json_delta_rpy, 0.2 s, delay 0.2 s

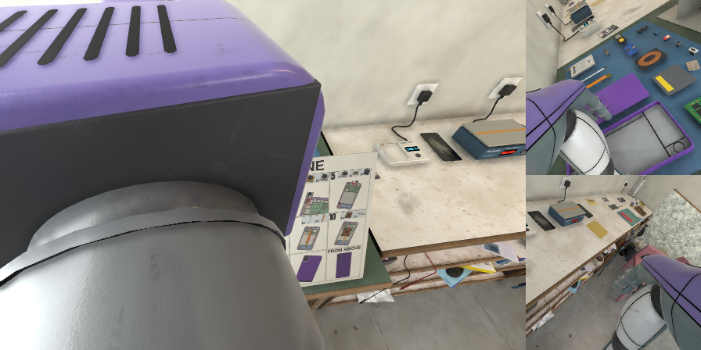R 355 -11 1266, 0 0 -100, 100 0 0, 96, tips 15 -12 123, 21 106 124, 4 106 125, -13 107 122. L 109 611 893, -2 -10 -99, -98 21 0, 59, tips 15 4 125, 15 -97 126, 6 -43 74, -10 -40 66. Base. Head 70 50. Camera 66 73 1397, 22 61 -76, 94 -34 0

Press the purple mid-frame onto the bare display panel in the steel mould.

{"left": {"position": {"x": 0.0, "y": 0.1, "z": -5.1}}}
